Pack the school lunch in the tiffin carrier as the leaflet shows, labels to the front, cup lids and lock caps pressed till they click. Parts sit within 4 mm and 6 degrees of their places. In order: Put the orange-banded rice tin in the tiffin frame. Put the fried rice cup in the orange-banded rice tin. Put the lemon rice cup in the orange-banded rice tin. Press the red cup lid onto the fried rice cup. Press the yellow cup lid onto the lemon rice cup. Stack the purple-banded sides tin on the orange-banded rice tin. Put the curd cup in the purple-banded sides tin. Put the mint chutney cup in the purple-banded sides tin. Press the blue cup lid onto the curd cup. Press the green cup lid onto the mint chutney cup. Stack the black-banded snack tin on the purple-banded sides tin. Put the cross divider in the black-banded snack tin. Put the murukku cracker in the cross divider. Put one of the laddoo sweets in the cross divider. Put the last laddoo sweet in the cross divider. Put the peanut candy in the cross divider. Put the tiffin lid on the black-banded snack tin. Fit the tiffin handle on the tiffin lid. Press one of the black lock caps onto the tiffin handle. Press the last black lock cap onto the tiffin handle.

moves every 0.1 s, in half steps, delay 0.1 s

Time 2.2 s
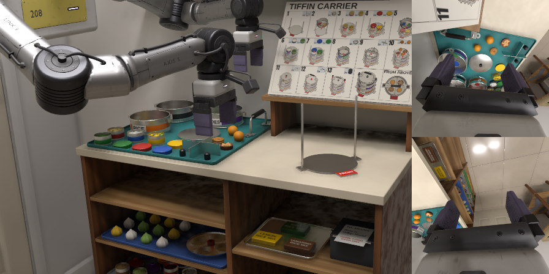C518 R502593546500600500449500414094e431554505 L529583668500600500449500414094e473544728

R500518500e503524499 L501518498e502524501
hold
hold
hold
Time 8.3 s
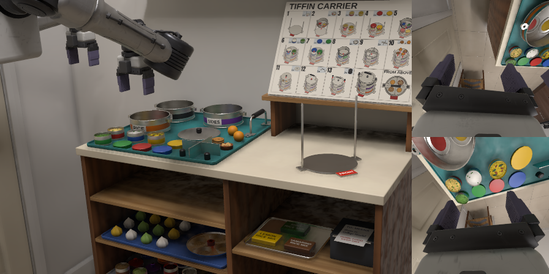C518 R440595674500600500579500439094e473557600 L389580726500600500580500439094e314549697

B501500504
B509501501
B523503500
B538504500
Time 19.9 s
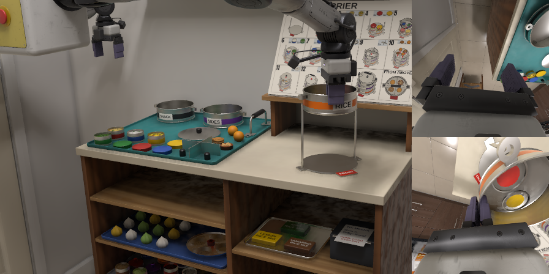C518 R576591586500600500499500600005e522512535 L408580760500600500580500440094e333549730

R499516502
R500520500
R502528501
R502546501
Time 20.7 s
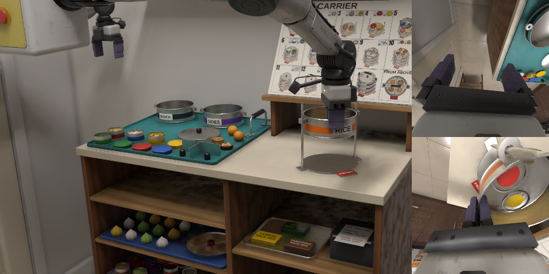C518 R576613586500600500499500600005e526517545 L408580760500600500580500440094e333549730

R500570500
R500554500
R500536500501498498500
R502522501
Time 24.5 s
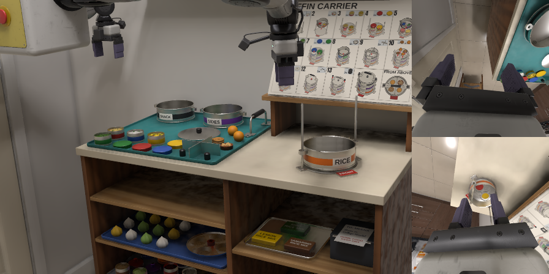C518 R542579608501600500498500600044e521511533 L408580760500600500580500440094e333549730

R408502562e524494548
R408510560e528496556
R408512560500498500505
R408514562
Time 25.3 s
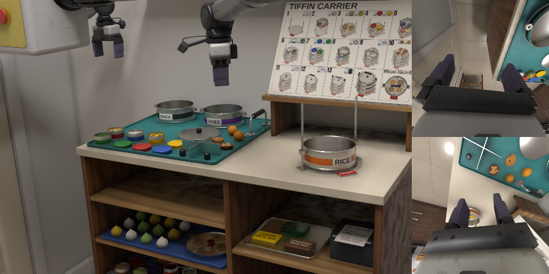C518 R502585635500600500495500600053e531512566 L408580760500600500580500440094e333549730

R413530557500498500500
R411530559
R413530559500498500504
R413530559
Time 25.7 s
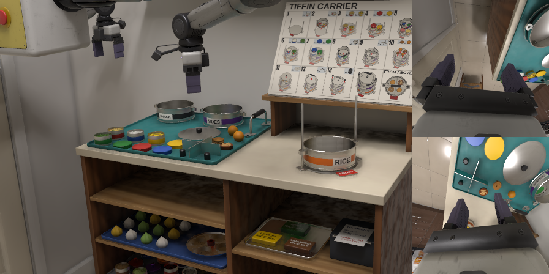C518 R482592648501600500494500600057e530518592 L408580760500600500580500440094e333549731

R411530557
R411530557e462532606
R413530557502498501505e453532602
R413530559e447536596
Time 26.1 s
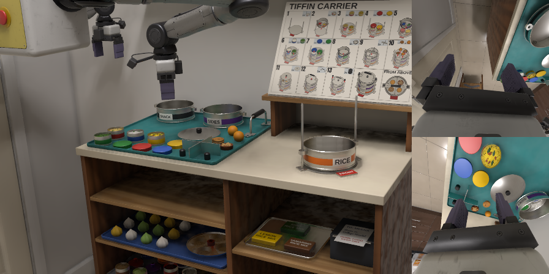C518 R463598660501600500494500600062e521525616 L408580760500600500580500440094e333549730

R411530559499498502505e440538592
R413530557e436536584
R413530557e432534578
R413530557
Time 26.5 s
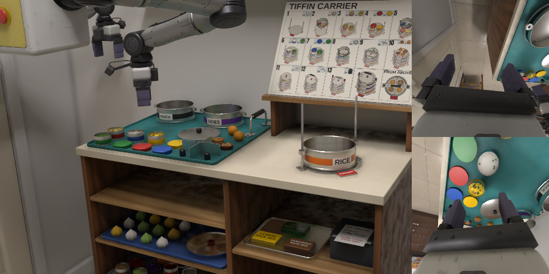C518 R443605673500600499493501600068e507533635 L408580760500600500580500440094e333549730

R416532556502498501500
R429544548
R446554537
R471552518
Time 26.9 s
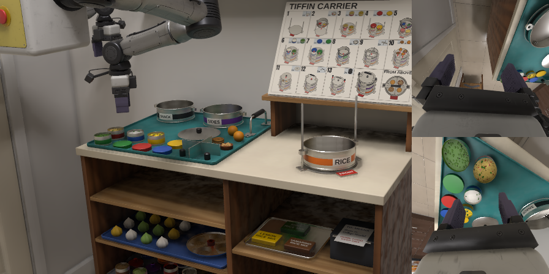C518 R426614685500600500492500600068e491542646 L408580760500600500580500440094e333549730

R492540506
R502526501
R502512501
hold
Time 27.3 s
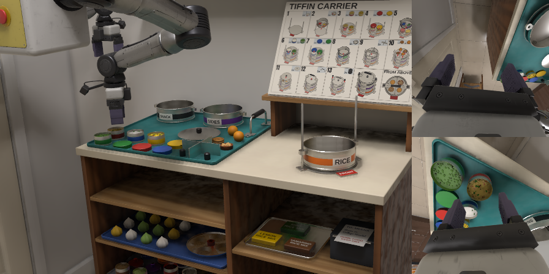C518 R423622686500600500492500600068e488546646 L408580760500600500580500440094e333549730

hold
hold
R502522501
R502544501
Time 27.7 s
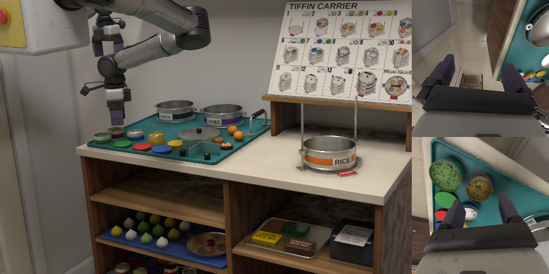C518 R424625686500600500492500600068e488547646 L408580760500600500580500440094e333549730

R501544498
R500532500
hold
R500504500
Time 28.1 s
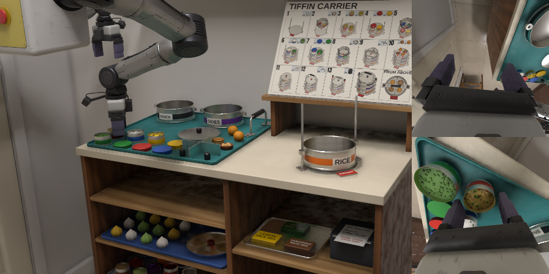C518 R424631686500600500492500600068e486551645 L408580760500600500580500440094e333549730

hold
R500500500501500498494
R500500500
R500500500500500500500
hold
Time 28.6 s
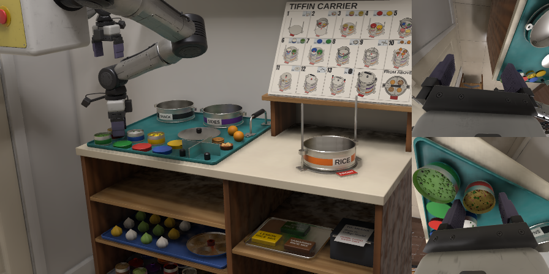C518 R424631686500600500492500600062e486551645 L408580760500600500580500440094e333549730

R500500500500500500494
R500500500
R500500500500500500494
hold
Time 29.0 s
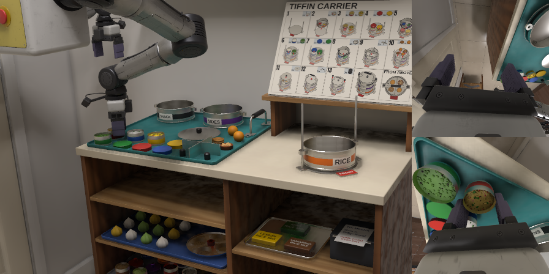C518 R424631686500600501492500600054e486551645 L408580760500600500580500440094e333549730

hold
hold
R500500500500500500494
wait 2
R504470499e511478506
R512442496e526460504
R535434489
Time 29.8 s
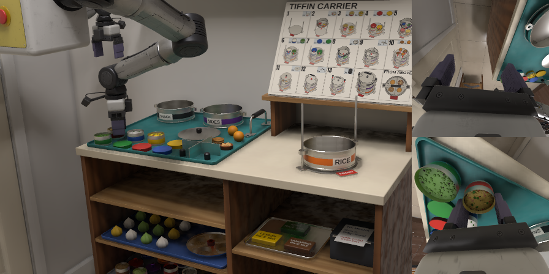C518 R424627686500600501492499600053e489547645 L408580760500600500580500440094e333549730

R560442478500498500500
R582460469
R595476462497496501500
R599482462
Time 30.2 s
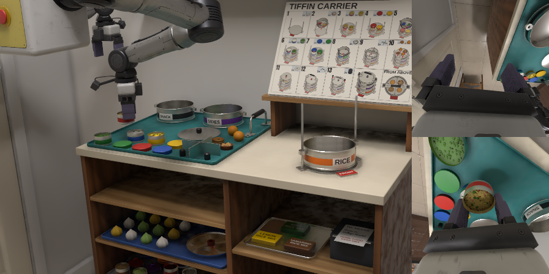C518 R439616681500600501491499600053e504539636 L408580760500600500580500440094e333549730

R599482462500498500500e567462434
R599484462500496500500
R601482462
R601482462498498499500
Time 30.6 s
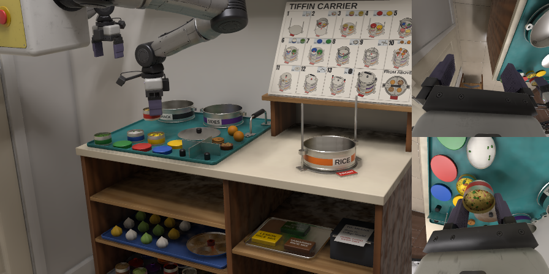C518 R461612672500600501488499599053e518531620 L408580760500600500580500440094e333549730

R601484462499496497500
R601484462501496498500
R601482462e533466420
R599482462500498500500e528464423
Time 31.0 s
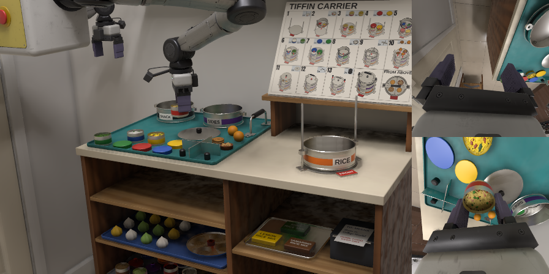C518 R483608664500600500485500599053e527524602 L408580760500600500580500440094e333549730

R599482462500496500500
R599482462
R600482460500498500500
R599482457498496499500
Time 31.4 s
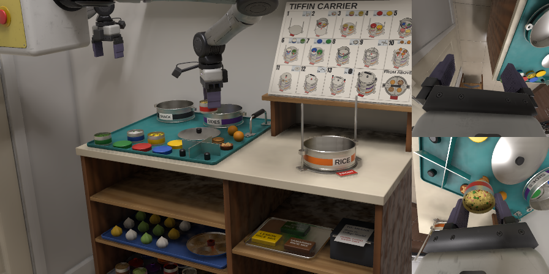C518 R505604655500600501483499599053e531518585 L408580760500600500580500440094e333549730

R596482454498496499500
R594482452e503478435
R594482447500496500500e500482439
R591482442e497488440
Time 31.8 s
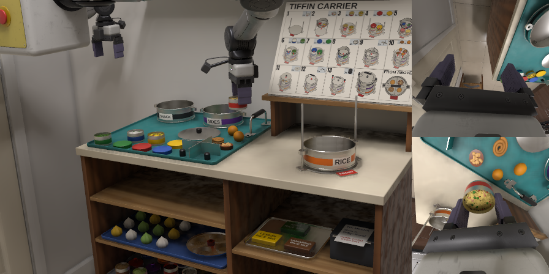C518 R529600643500600500480500598053e531515571 L408580760500600500580500440094e333549730

R587482436500498500500e495488439
R582482433501498498500
R579482427
R577484422500496500500
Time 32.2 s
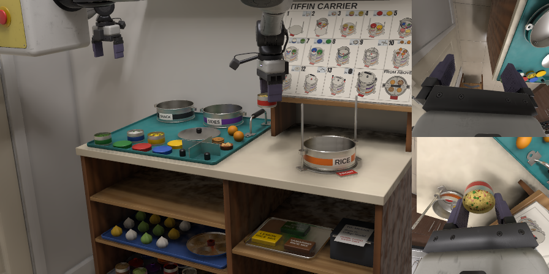C518 R548596628500600501478500598053e530513557 L408580760500600500580500440094e333549730

R571484420
R568486417498498499500
R566496417498498499500
R559520425500496500500e492500474
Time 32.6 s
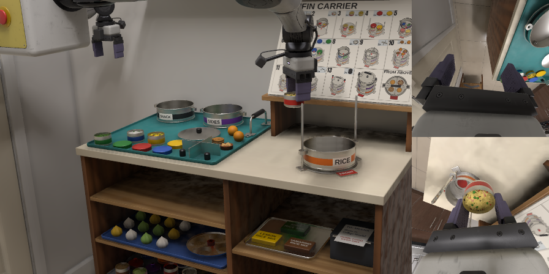C518 R564593610500600500476500597053e527513546 L408580760500600500580500440094e333549730

R548546440
R532572462
R515588482
R504574493
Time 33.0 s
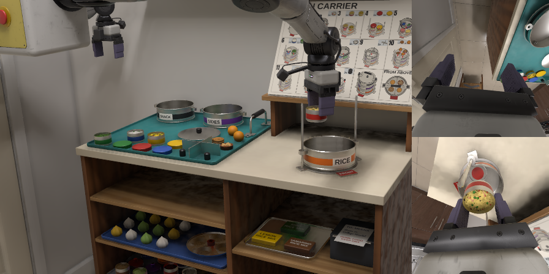C518 R571608601500600500475500597053e527517548 L408580760500600500580500440094e333549730

R500550500
R499526502
R500512500
hold
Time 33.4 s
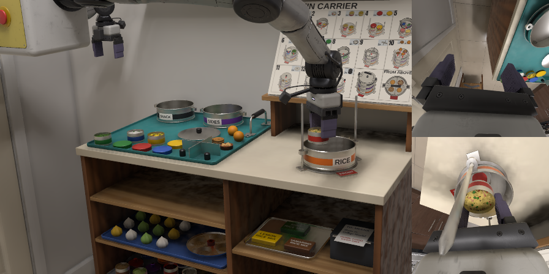C518 R571615601500600500475500597053e528520552 L408580760500600500580500440094e333549730

hold
hold
R499520502
R499540502
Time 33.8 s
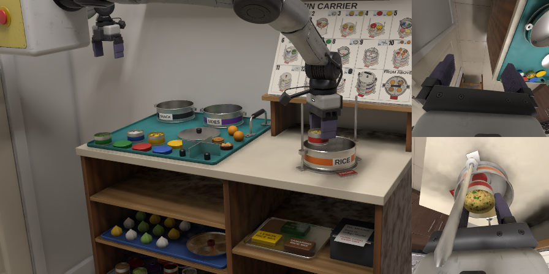C518 R571618601500600500475500597053e528521553 L408580760500600500580500440094e333549730

R499548502
R500546500e503518528
R501536498
R500524500
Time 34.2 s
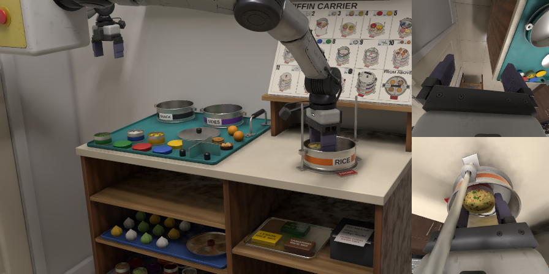C518 R571627601500600500475500597053e529525558 L408580760500600500580500440094e333549730

R501518498
R500514500
hold
hold
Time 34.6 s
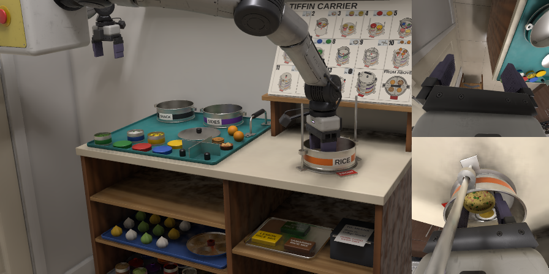C518 R571630601500600500475500597053e528527560 L408580760500600500580500440094e333549730

R500500500500500500510
R500500500500500500507
hold
hold
hold
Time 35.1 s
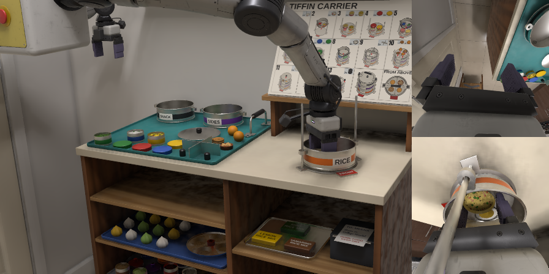C518 R571630601500600500475500597060e528527560 L408580760500600500580500440094e333549730

hold
R500496500
R500470500
R500440500
R498414506
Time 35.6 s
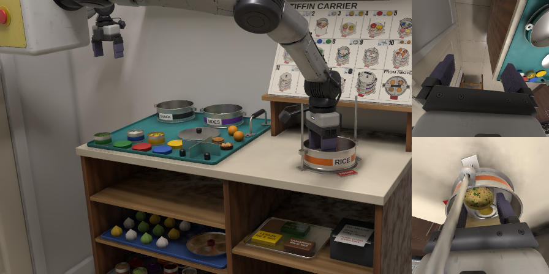C518 R571621601500600500475500597060e528523556 L408580760500600500580500440094e333549730

R492402516
R478410539500508500500
R467426561500518500500e504470501
R456450580500524500500e510480527
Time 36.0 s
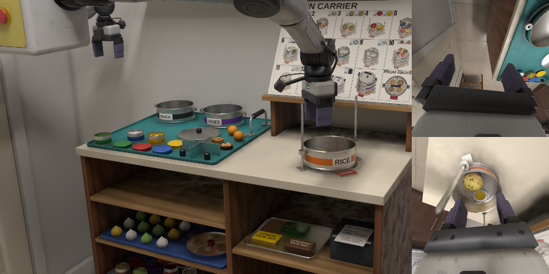C518 R567604609501600501481500598060e528515550 L408580760500600500580500440094e333549730

R450472593499528502500e512488546
R440488592499528502500
R434492590500526500500
R425500578500524500500
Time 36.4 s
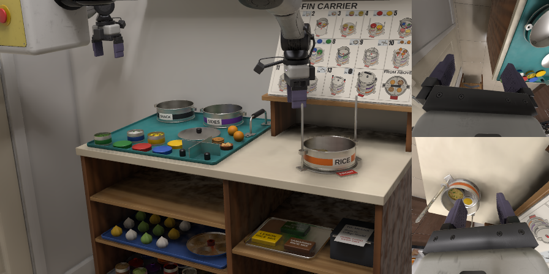C518 R554599629501600500502500600060e530514561 L408580760500600500580500440094e333549730

R418502569500524500508e507500549
R413504559502528501500e506496546
R409506552501532503500
R405510544499536502500
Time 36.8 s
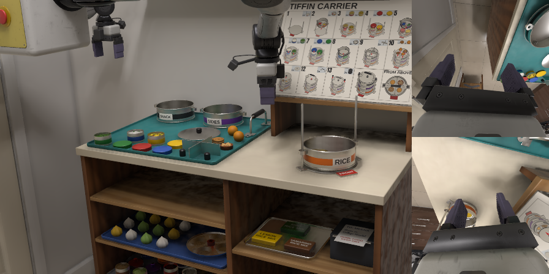C518 R535600642500600500523499597060e531514571 L408580760500600500580500440094e333549730

R401512538500536500500
R397514535500534500500
R395516530500532500500e497516552
R396516526502532501500e495516553
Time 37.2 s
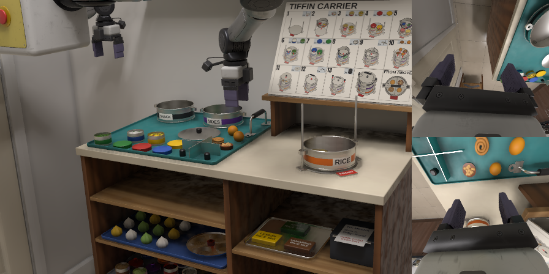C518 R512603650501600500547500588068e531517581 L408580760500600500580500440094e333549730

R394516526501532503500e493518559
R394516526499530502500
R395516524500530500500
R394516526500530500500
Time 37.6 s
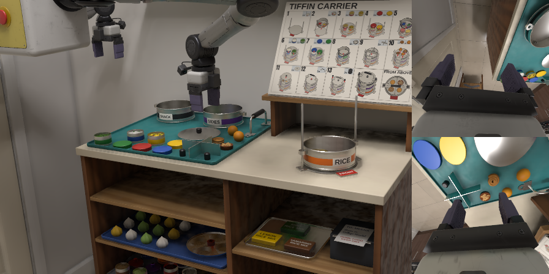C518 R489607655501600500567499575068e529522595 L408580760500600500580500440094e333549730

R395518524499530502500
R394516526502530501500
R397518524500530500500e462542576
R413532519499526502500e462544563
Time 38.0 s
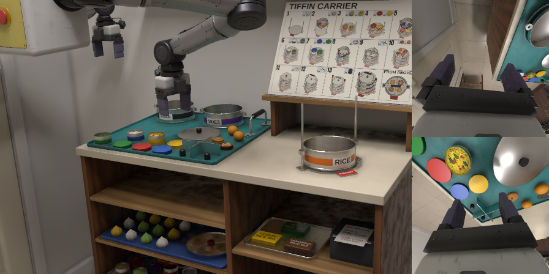C518 R463612661500600500583500556068e522532611 L408580760500600500580500440094e333549730

R435544516502520501500
R464546507500510500500
R487540502
R500528500
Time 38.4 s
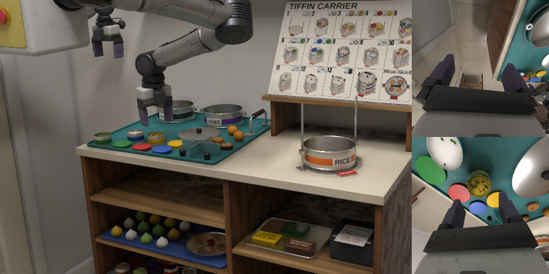C518 R456621663500600500587500550068e516541618 L408580760500600500580500440094e333549730

R502514501
hold
R500500500
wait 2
R500522500
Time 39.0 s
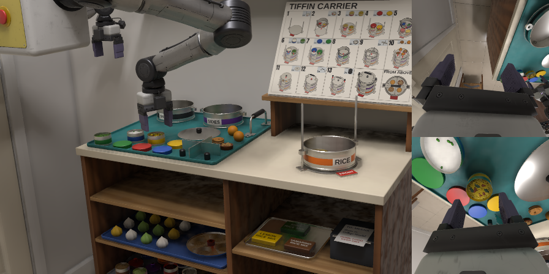C518 R456622663500600500587500550068e515542618 L408580760500600500580500440094e333549730

R501544498
R499544497
R500530500
R501516503
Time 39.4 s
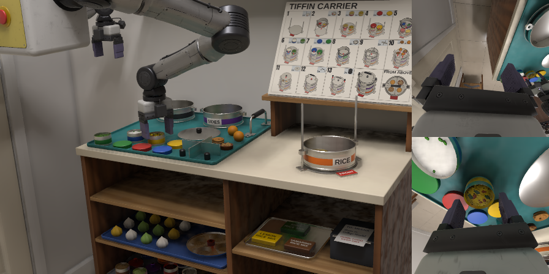C518 R456630663500600500587500550068e513547617 L408580760500600500580500440094e333549730

hold
hold
R500498500500502500494
hold
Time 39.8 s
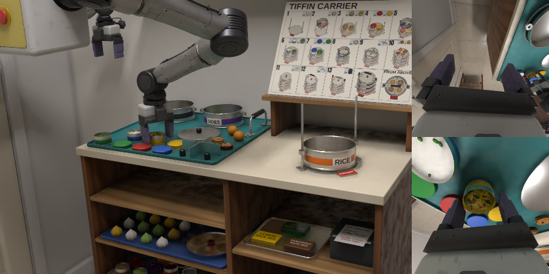C518 R456631663500600500587500550068e513547617 L408580760500600500580500440094e333549730

R500500500
hold
R500500500500500500494
hold
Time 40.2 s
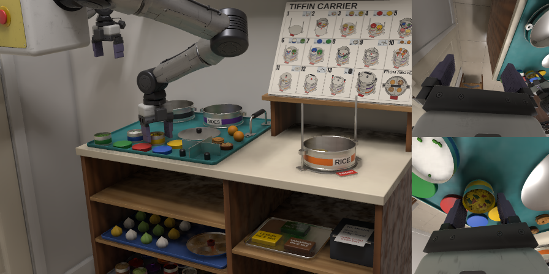C518 R457631663500600500587500549058e513547617 L408580760500600500580500440094e333549730

R500500500500500500494
hold
R500500500500500500494
hold
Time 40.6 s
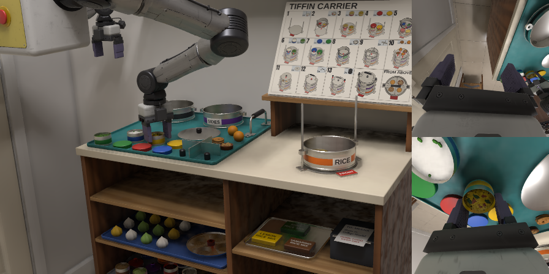C518 R457631663500600500587500549054e513547617 L408580760500600500580500440094e333549730

hold
hold
R505472497e511478499
R512446496e522462492
R532446487500510500500e528464473
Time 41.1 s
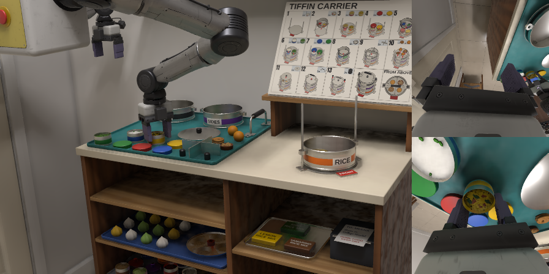C518 R457627662500600500587500549053e515543617 L408580760500600500580500440094e333549730

R549460479500524500500e535470453
R567474470500532500500e536474436
R582482464500534500500e536474424
R586484464500536500500e534474418
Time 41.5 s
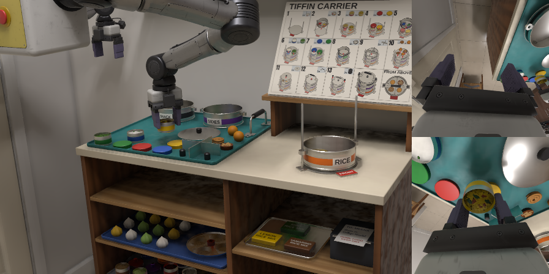C518 R469619657500600500595500532053e523537603 L408580760500600500580500440094e333549730

R586486464500536500500e527478420
R586486464500536500500e522476423
R586486464500536500500e519472426
R586486464500536500500
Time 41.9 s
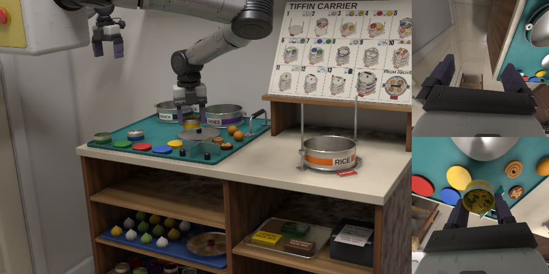C518 R491615648500600500600500502053e528531586 L408580760500600500580500440094e333549730

R584488463500536500500
R587488462500536500500
R585488461500536500500
R585488461500536500500
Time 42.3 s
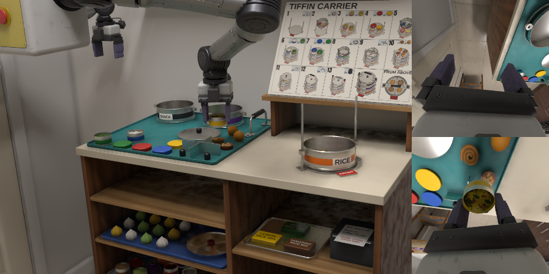C518 R510612640500600500597500474053e530527571 L408580760500600500580500440094e333549730

R585488461500534500500
R585488459501536498500e498476455
R585490459501536498500e497478459
R583490460500536500500
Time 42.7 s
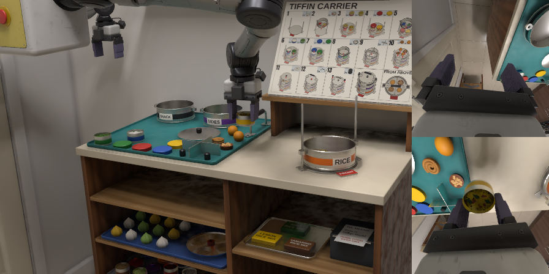C518 R529610631500600501586500449053e529523560 L408580760500600500580500440094e333549730

R582492458498536499500
R584492458498536499500
R584490458500536500500
R584490458500534500500
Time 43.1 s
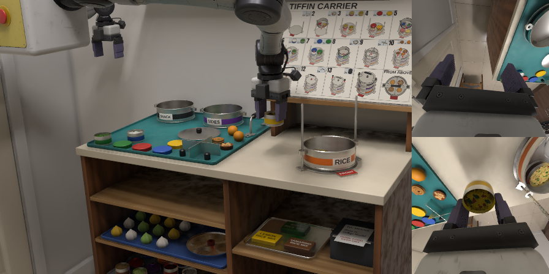C518 R545608623500600500571500430053e528521554 L408580760500600500580500440094e333549730

R584492457501536498500
R584494457501536498500
R582492458500536500500
R579494459500536500500e501496504
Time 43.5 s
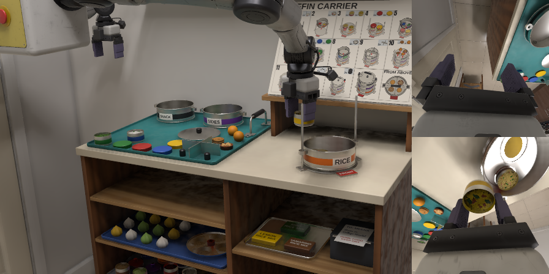C518 R566607612500600500546500411053e528521551 L408580760500600500580500440094e333549730

R577498460501534498500e506498515
R563512469501526498500
R543528479500518500500
R523538489500510500500
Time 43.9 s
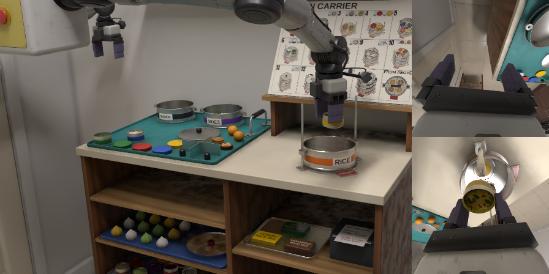C518 R579609605500600501527501404053e528523556 L408580760500600500580500440094e333549730

R508538496
R501526498
R500512500
hold
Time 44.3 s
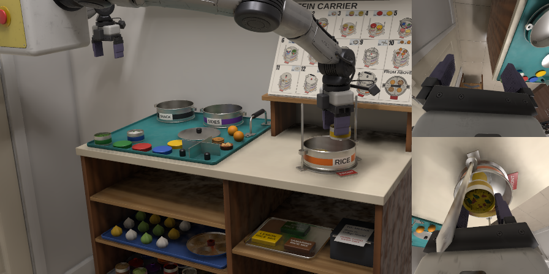C518 R580615605500600501525501403053e528526558 L408580760500600500580500440094e333549730

hold
hold
R500520500
R500540500
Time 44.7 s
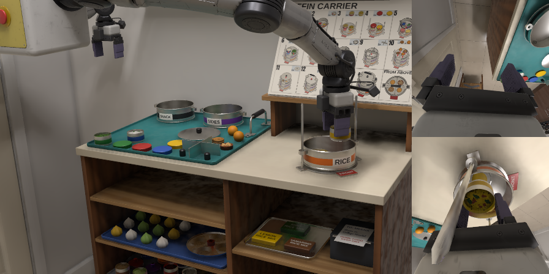C518 R581617605500600501525500403053e528527559 L408580760500600500580500440094e333549730

R499548502
R500546500
R501536498
R501524498
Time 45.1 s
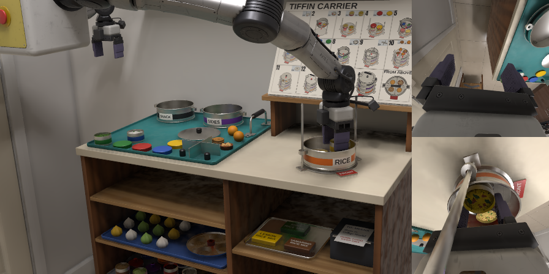C518 R581627605500600501525501403053e528533564 L408580760500600500580500440094e333549730

R502518501
R502514501
R499508502
hold
